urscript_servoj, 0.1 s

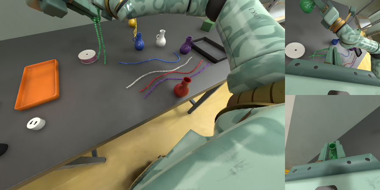R joints 134 46 -109 94 31 -48 -40, 834 -250 139, 99 6 -15, -4 -80 -60, 22. L joints 121 6 -65 78 -110 73 11, 637 -151 173, 23 -77 -60, -72 -54 43, 4. Torso joints 61. Camera 269 -45 271, 43 -35 -83, -63 -78 0
servoj([2.3410, 0.7977, -1.9019, 1.6323, 0.5341, -0.8351, -0.7057]) # right
rq_move(203) # right
servoj([2.1154, 0.1086, -1.1425, 1.3670, -1.9178, 1.2783, 0.2004]) # left
rq_move(247) # left
set_torso([0.061])

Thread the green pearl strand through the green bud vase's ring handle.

servoj([2.3407, 0.7984, -1.9007, 1.6335, 0.5332, -0.8360, -0.7041]) # right
rq_move(254) # right
servoj([2.1235, 0.1073, -1.1257, 1.3614, -1.9182, 1.2772, 0.2410]) # left
rq_move(255) # left
